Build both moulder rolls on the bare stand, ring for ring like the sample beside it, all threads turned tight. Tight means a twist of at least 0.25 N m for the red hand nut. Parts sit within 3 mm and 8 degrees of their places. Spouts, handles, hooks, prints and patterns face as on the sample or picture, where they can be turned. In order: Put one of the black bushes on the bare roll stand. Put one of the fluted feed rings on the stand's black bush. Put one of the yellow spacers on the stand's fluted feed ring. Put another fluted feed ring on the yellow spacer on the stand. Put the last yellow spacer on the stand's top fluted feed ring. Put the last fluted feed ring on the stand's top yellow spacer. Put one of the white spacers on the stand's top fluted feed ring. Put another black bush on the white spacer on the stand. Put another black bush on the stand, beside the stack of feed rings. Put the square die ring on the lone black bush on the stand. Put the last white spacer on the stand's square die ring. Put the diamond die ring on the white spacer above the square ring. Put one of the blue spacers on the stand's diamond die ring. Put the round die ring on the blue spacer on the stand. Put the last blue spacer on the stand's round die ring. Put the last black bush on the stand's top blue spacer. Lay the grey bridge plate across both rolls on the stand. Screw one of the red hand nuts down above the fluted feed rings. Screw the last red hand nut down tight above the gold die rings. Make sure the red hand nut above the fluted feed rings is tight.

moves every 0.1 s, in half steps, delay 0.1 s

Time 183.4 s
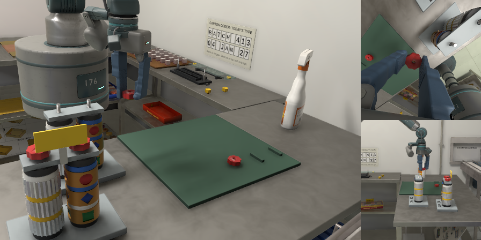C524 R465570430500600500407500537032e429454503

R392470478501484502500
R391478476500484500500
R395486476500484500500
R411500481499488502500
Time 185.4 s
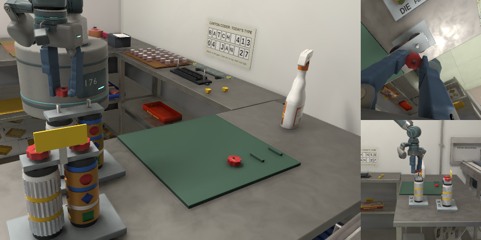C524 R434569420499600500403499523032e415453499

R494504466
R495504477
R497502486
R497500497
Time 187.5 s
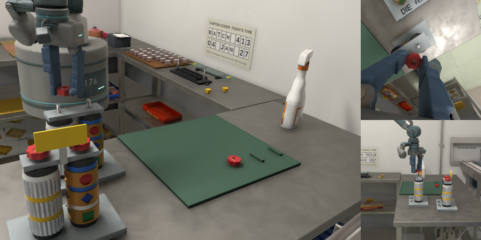C524 R435569422499600500403499523032e415452500

hold
hold
hold
R495498489
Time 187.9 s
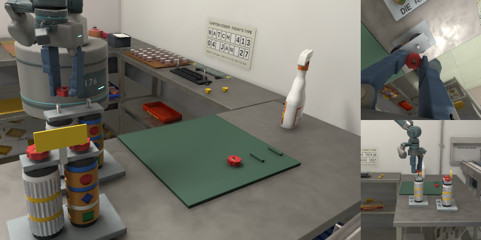C524 R435569422499600500403499523032e415452500

R492502473
R488504468
R491506478
R493502487
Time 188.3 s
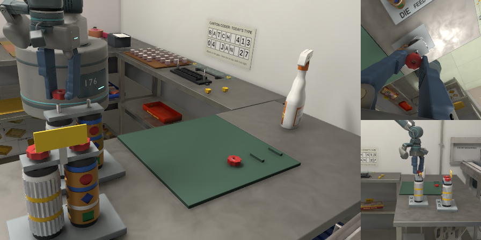C524 R433570417499600500403499523032e415456496

R497502497
R498504500
R500506502
R500508502
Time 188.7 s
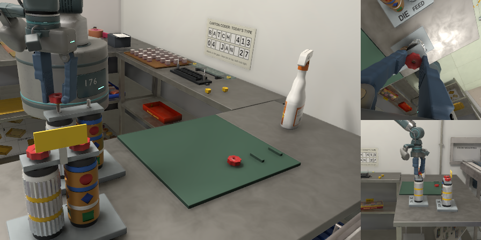C524 R433571416499600500403499523032e415457495

R499508502
R499508504
hold
hold
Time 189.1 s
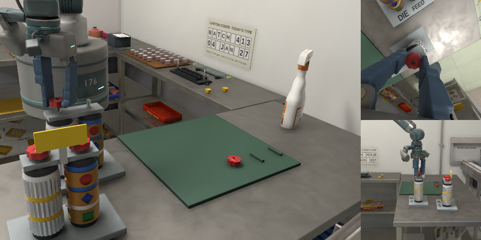C524 R433574415499600500403499523032e415457494

hold
R500502502
R500508502
R500510502
R499506502
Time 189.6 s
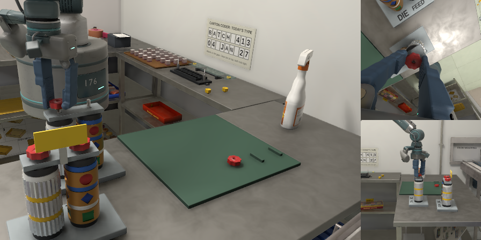C524 R433575415499600500403499523032e415458494

R501502504
R501502504500506498500
R502504508500532498500
R503504512500562498500
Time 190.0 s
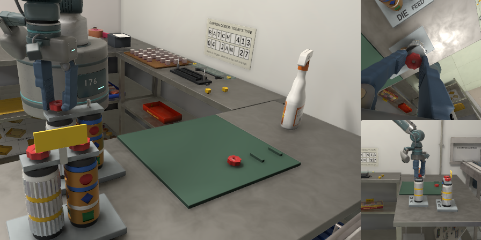C524 R433575416499600500405499530032e415458494

R507504515499592498500
R509504515499610498500
R512504514499620498500
R514504511499622499500
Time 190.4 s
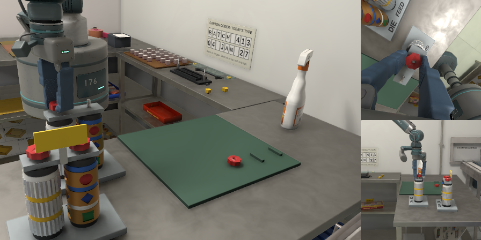C524 R434575418499600500438499579032e416457495

R515504509500622500500
R515504505500622500500
R516504502498624500500
R514504499500624498500
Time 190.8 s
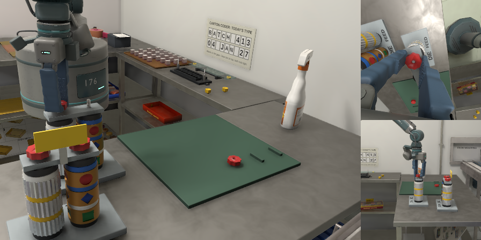C524 R437575419499600500518500598032e418458495

R513504496499622498500
R511504494500622500500
R508504491500622500500
R506504489500624500500
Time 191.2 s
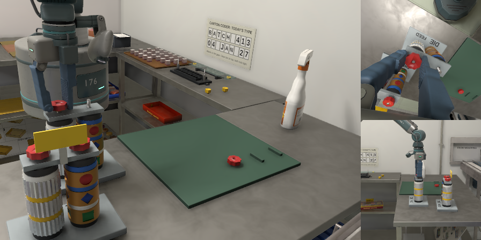C524 R440575417499600500585500552032e419459494

R501504487500624500500
R498504489500624500500
R494504490500622500500
R492504491500622500500
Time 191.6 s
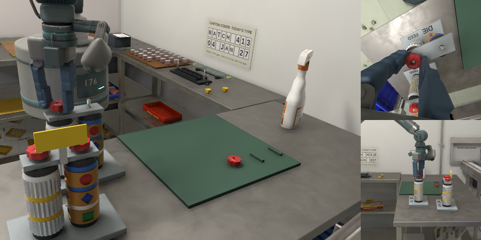C524 R441575413500600500595500470032e419461492

R488504492501622502500
R487504495501624502500
R486504498500624500500
R483504502500624500500
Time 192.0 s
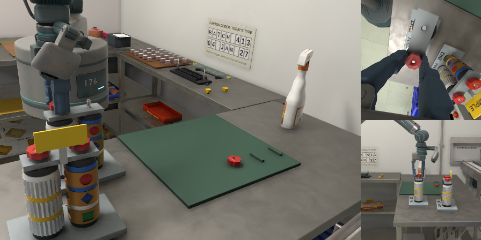C524 R438575411500600500541500409032e418462491

R484504505502622501500
R483504508502622500500
R485504512500622500500
R485504513501620502500
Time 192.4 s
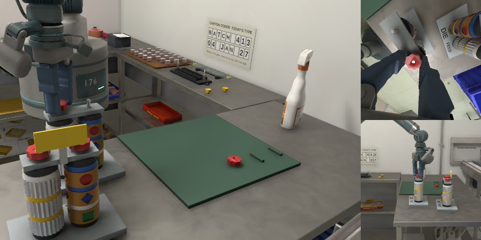C524 R435575411500600500450499413032e416461491

R490504515503608501500
R494504514501588499500
R497504510500552500500
hold
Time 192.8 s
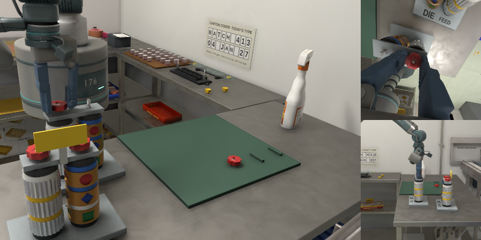C524 R433575413499600499410499457032e415460492

hold
hold
R500504504500502500512
hold
hold
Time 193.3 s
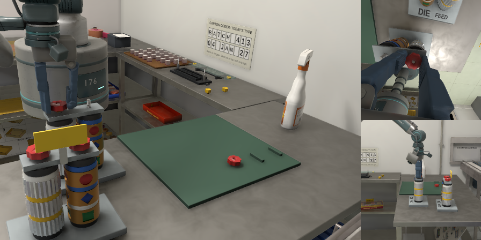C524 R433575413499600500409499458033e415460492

hold
hold
hold
R501496503500492500500
R496494500500476500500
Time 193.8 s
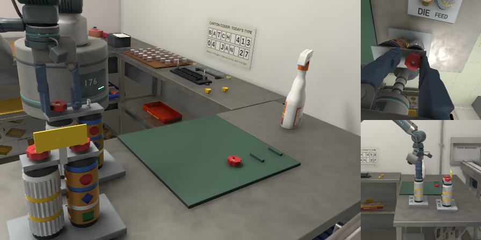C524 R433576413499600500409499458044e415460492

R498492495500446500500
R506492489500410500500
R514496490500386500500
R518498493500376500500
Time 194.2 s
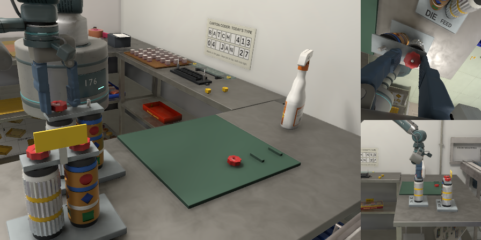C524 R434575411499600500437500423044e416462491

R519496497500376500500
R520496501500376500500
R521496505500376500500
R519498509500374498500
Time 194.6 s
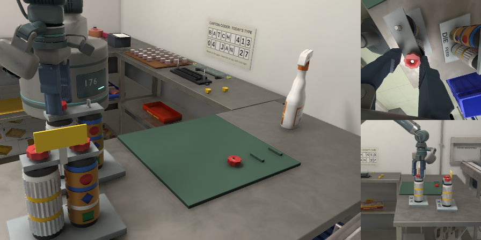C524 R437575410499600500518501402044e418463490

R519496514501374498500
R514498519498374499500
R511496521499376499500
R506496523500376500500
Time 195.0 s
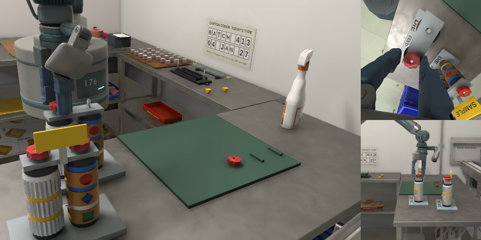C524 R441576412499600500587501450044e419462492

R501496523500376500500
R499498525500374500500
R493498524500374500500
R488496522500374500500
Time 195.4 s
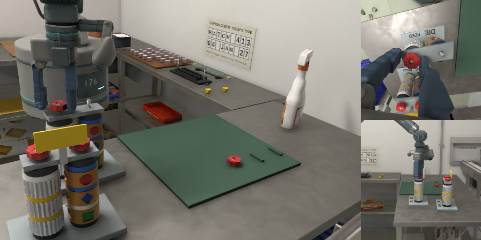C524 R441576417499600500590501544044e419459494

R484496519500376500500
R482496516502376501500
R480496511500376500500
R479498506500374500500
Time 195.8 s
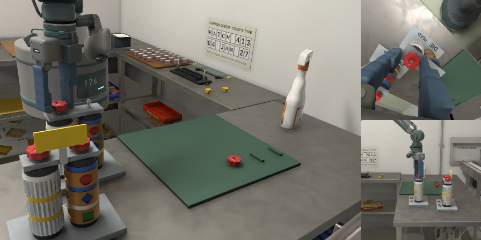C524 R439575419499600500535501594044e418457496

R476498502500374500500
R478498499500376502500
R481496494500376500500
R482496490500374500500
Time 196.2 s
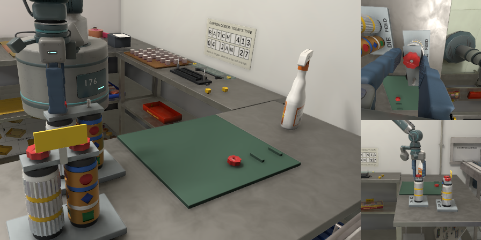C524 R434575419500600500451500587044e415456496

R489498487500392500500
R496498490499424501500
R503498493498458501500
R502496499500482500500
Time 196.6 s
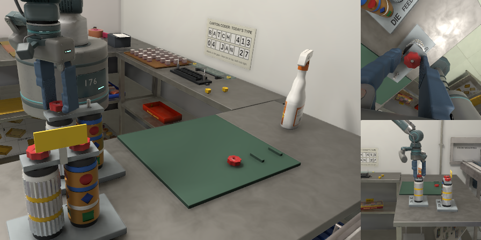C524 R433576416500600500408500538044e415458494

R501496502500496500478
hold
hold
hold
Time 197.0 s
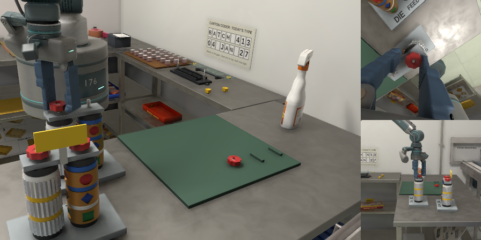C524 R433575416500600500406500534033e415458494

hold
hold
R500496504500518500500
R503496509500548500500
